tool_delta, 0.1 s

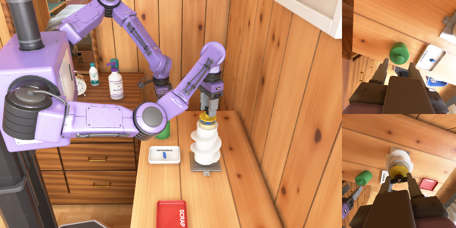R 136 547 919, 0 100 0, 44 0 -90, 43. L -43 656 1111, 0 100 0, 19 0 -98, 56. Camera 795, 0 52 85, 100 0 0

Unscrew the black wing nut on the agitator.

R500500500501499420490 L500500500
